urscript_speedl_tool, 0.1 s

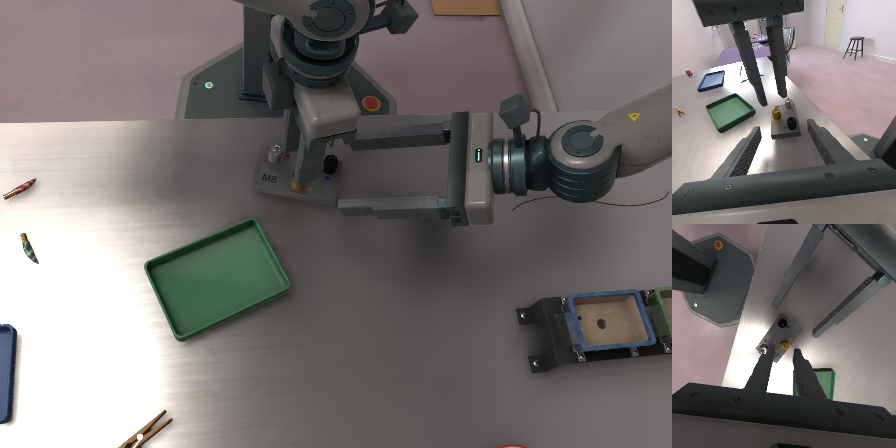R 39 597 376, 0 100 0, 33 0 -94, 34. L 110 632 381, -89 43 13, 14 0 99, 84. Camera 672, 12 89 44, 99 -14 0

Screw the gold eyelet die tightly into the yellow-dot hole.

speedl(in_tool([-0.071, -0.039, -0.137, 0.00, 0.00, 0.00]), a=5) # right
rq_move(188) # right
speedl(in_tool([0.062, 0.006, -0.136, 0.00, 0.00, 0.00]), a=5) # left
rq_move(88) # left
